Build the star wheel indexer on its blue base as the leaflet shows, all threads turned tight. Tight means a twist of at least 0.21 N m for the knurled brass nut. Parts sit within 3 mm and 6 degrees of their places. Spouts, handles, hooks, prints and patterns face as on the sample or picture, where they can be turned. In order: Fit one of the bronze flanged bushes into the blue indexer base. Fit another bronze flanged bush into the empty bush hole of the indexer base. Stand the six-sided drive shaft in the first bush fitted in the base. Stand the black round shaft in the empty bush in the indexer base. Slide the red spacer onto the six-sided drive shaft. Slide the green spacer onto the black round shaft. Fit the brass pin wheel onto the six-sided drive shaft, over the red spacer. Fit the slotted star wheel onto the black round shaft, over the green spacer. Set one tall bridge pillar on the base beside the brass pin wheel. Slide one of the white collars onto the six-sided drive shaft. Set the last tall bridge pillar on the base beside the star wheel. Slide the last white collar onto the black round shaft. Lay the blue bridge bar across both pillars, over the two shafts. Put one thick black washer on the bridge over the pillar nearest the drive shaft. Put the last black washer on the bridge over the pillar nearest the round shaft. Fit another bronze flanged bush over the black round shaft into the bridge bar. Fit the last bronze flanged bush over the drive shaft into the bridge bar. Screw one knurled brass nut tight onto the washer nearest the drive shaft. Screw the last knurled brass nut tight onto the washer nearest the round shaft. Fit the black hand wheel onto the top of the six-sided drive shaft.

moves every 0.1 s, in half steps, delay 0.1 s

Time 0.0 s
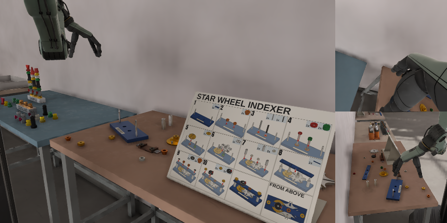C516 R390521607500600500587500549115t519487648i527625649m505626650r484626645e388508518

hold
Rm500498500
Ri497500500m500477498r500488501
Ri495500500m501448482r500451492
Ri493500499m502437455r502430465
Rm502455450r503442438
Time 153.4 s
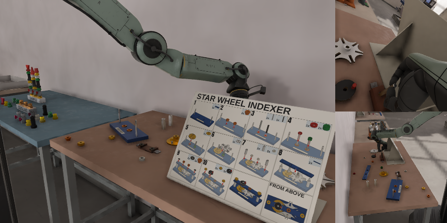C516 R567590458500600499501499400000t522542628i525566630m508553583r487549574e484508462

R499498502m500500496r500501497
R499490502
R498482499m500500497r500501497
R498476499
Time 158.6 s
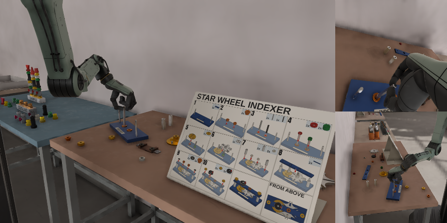C516 R447587560500600500600500502000t522542628i525567630m508554575r487551567e415535469

hold
hold
hold
R496508499
R494514498
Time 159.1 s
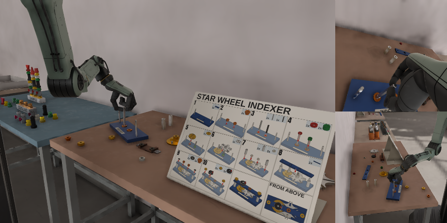C516 R447587560500600500600500502000t522542628i525567630m508554575r487551567e415535469

R496514499
R497508501
hold
R500500500
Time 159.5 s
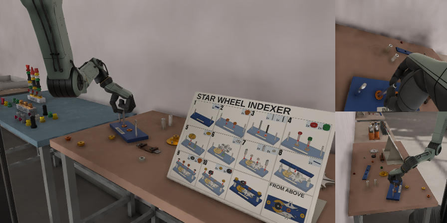C516 R446590560500600500600500502000t522542628i525567630m508554575r487551567e414535469

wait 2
Rt501503498i501497498
Rt500499500i500499500
Ri500501500
R500500500
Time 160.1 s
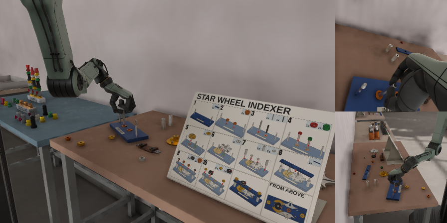C516 R446590560500600500600500502001t522541629i525567631m508554575r487551567e414535469

Rt500499500i500501500
Ri500501500
Rt500495500i499506499m500500501r500500501
Rt500494500i499508500m500499506r500498506
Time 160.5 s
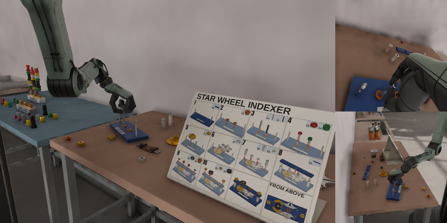C516 R446590560500600500600500502002t522540629i525568631m508554575r487551567e414535469

Rt500496500m500499507r500497508
Rt501500500m500500507r500497508
Rm500500507r500499506
Rt500501500m500499506r500500504
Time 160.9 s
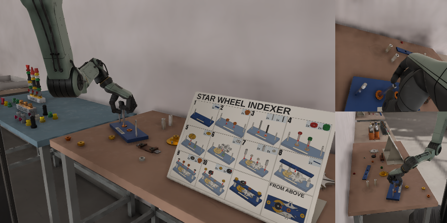C516 R446590560500600500600500502010t522536629i524576631m508554584r487548576e414535469

Rm500500503
Rm500500502
Rr500500501
R500494500t500498500i500502500
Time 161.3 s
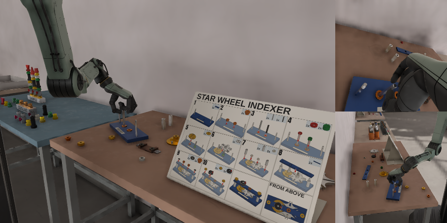C516 R446590560500600500600500502009t522536629i524576631m508553588r487548579e414535469

R500484500
R501472498
R501464498
R509468489500504500500
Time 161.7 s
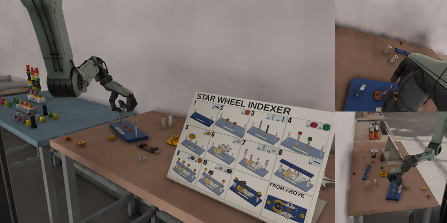C516 R446586560500600500600500502012t522534629i524578631m508553589r487548580e414535469

R523476479500510500500
R542484465500516500500
R558488452498522499500
R569492442498526499500
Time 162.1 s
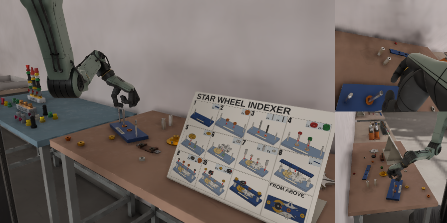C516 R451581556500600500600500495012t522534629i524578631m508553589r487548580e416536467

R573494436500528500500
R576494435500528500500
R577496433498528499500
R577498433498528499500
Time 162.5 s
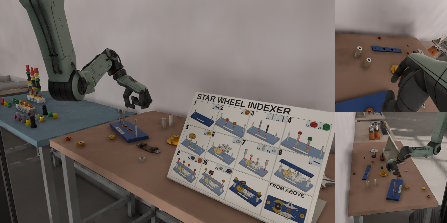C516 R469579540500600500596501472012t522534629i524578631m508553589r487548580e420537461

R579498435498530499500
R579498435498530499500
R579498435499530497500
R579500435499528497500
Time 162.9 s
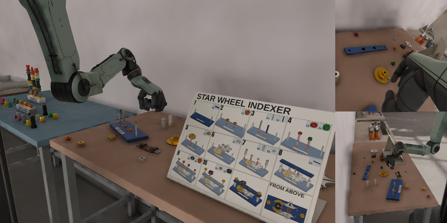C516 R486579525499600500587501452012t522534629i524578631m508553589r487548580e424538459

R577500433498528499500
R577500433498530499500
R579500435498530499500
R579502435498528499500
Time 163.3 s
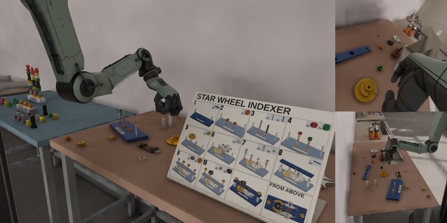C516 R501579512499600500577501436012t522534629i524578631m508553589r487548580e428537459

R579502435498528499500
R579502435499530497500
R578502436499530497500
R579504437498528499500
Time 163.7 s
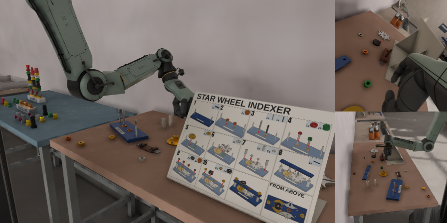C516 R521580496499600501558501419012t522534629i524578631m508553589r487548580e439535460

R581504436498528499500
R579506435498528499500
R579506435498528499500
R575506437498528499500
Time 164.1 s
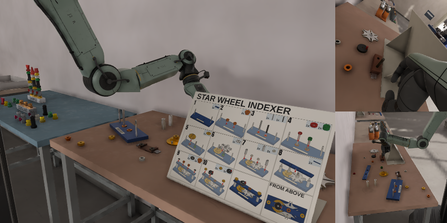C516 R536581483499600500542501409012t522534629i524578631m508553589r487548580e448531461

R569508442499526497500
R561510451499522497500
R547512461498518499500
R532512473498512499500
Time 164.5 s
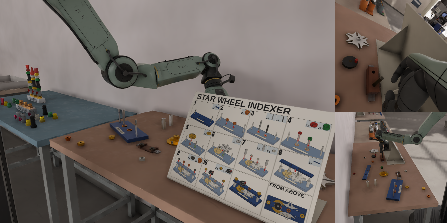C516 R551583470499600500523500403012t522534629i524578631m508553589r487548580e462525462

R517510485498508499500
R509508494
R504502498
R500500500501500498500
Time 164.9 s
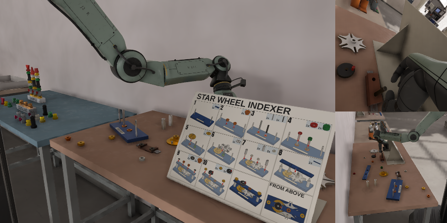C516 R556585466499600499516500401012t522534629i524578631m508553589r487548580e468521462

hold
hold
R504506501
R509514501
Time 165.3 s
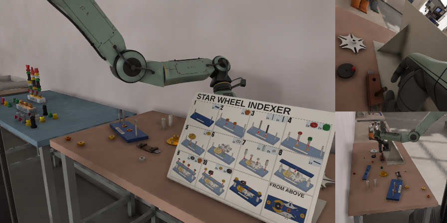C516 R556585466500600500516500401012t522534629i524578631m508553589r487548580e468521462

R506522502
R502530501
R500532500
R500528500
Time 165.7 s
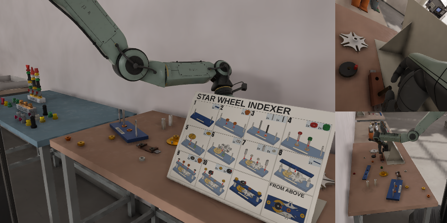C516 R557590466500600500516500401012t522534629i524578631m508553589r487548580e470520462

R500522500
R500514500
hold
hold
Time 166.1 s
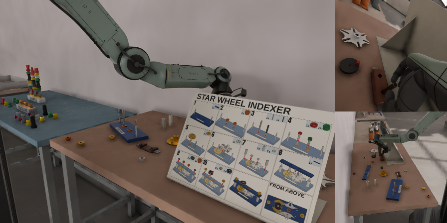C516 R557595466500600500516500401012t522534629i524578631m508553589r487548580e471519463

R500500500
hold
Rt500502500i500498500
Rt500505500i500495500
Ri500495500
Ri500495500
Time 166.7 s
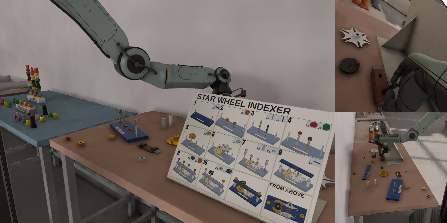C516 R557595466500600500516500401007t522538629i524575631m508553589r487548580e471519463

Ri501495500
Rt500501500i501494500
Rt500502500i501494500
Rt500503500i500494500
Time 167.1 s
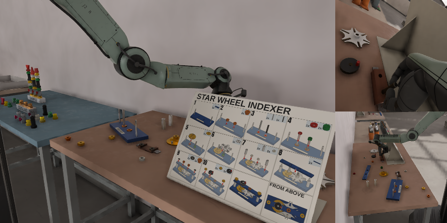C516 R557595466500600500516500401002t522540629i525569631m508553589r487548580e471519463

Rt500501499i500498498
Rt501504498i501497497m500499498r500500498
Rt501506496i501494495m500500496r500500496
Rt501507497
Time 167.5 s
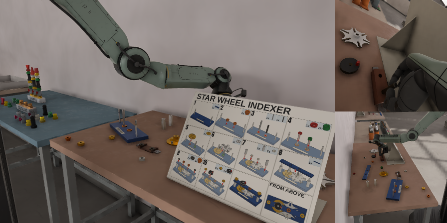C516 R557595466500600500516500401000t522541628i525567630m508553587r487548578e471519463

Rt501507497i501493497m500500496r500500496
Rm500500496r500500497
Rm500500496r500500497
Rm500500496r500501497
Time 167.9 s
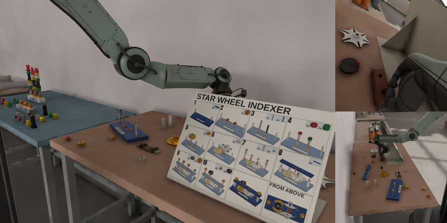C516 R557595466500600500516500401000t522541628i525567631m508553582r487548574e471519463

hold
R500498500m500500497r500501497
R500490500m500500497r500501497
R500480500
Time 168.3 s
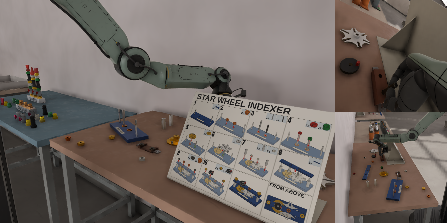C516 R557595466500600500516500401000t522541628i525567631m508553578r487550570e471519463

R500474500m500501498r500501498
R499474502
R496472502
R492472504500498500500
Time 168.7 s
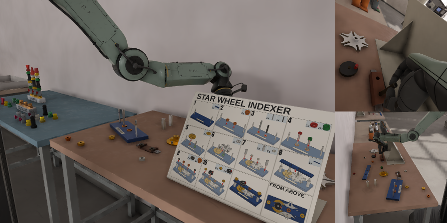C516 R557589466500600500516500401000t522541628i525567631m508554576r487551568e470520462

R480476516500492500500
R461480530499484502500
R443484544499478502500
R427486553500474500500
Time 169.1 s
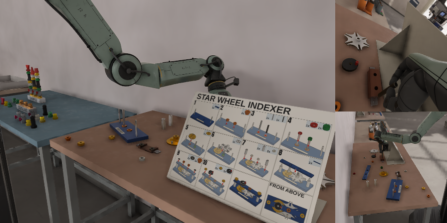C516 R551584471500600500525500403000t522541628i525567631m508554576r487551568e464524462

R418488559500472500500
R416490562500470500500
R417492565500470500500
R417494565502470501500
